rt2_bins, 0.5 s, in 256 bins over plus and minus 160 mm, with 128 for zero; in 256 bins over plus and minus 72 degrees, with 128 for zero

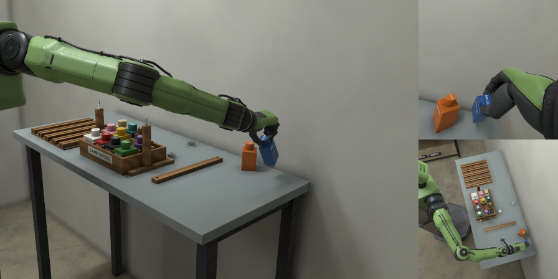R 521 -640 138, 54 4 -84, 78 -39 48, 23, tips 15 26 124, 24 64 125, 7 64 126, -10 43 56. Base. Camera -672 -1167 557, 81 49 -32, 53 -85 4

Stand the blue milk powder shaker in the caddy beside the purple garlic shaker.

0 124 131 134 128 133 137 232 128 128 128 128 128 128 128 128 128 128 128 128 128 128 128
